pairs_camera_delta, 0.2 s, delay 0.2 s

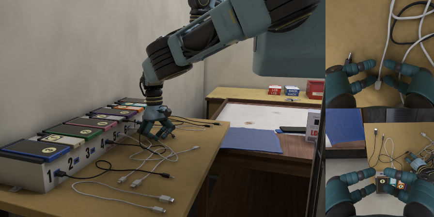R 125 -201 1111, -6 96 26, -36 22 -90, 13, tips 19 -14 109, 19 15 109, -19 15 109, -19 -15 109. L -19 118 992, 7 99 15, -83 14 -54, 12, tips 19 14 109, 19 -14 109, -19 -14 109, -19 15 109. Base. Camera 1199, -1 -97 -24

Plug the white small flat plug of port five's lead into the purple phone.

R: position x=+0 y=+0 z=+0 grip=+1 thumb thumb_x=+0 thumb_y=+0 thumb_z=+0 index index_x=+0 index_y=+0 index_z=+0 middle middle_x=+0 middle_y=+0 middle_z=+0 ring ring_x=+0 ring_y=+1 ring_z=+0 | L: position x=+0 y=+0 z=+0 rotation rx=+0.1 ry=-0.1 rz=+0.1 grip=-10 thumb thumb_x=+0 thumb_y=-5 thumb_z=+0 index index_x=+0 index_y=+5 index_z=+0 middle middle_x=+0 middle_y=+5 middle_z=+0 ring ring_x=+0 ring_y=-5 ring_z=+0 | base forward=+0 left=+0 turn_left=+0.0
